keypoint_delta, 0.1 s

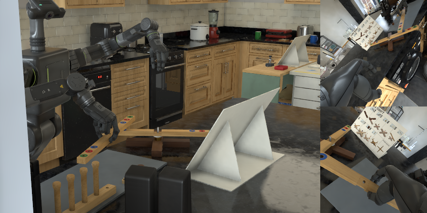R -188 517 1525, 3 100 9, 96 0 -29, 24, tips 14 26 124, 23 65 126, 7 65 125, -10 42 56, -22 42 51. L -14 374 2185, 0 100 -1, -49 1 87, 49, tips 15 -15 124, 24 -79 125, 7 -79 126, -10 -40 66, -21 -39 59. Camera 625, 0 25 97, 100 -1 0

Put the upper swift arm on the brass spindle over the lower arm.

R541496541513499495486499506t504532488i498483494m499486494r500500500l500500500 L500500500498501504503501496t500501500i500500500r500500500l500500500
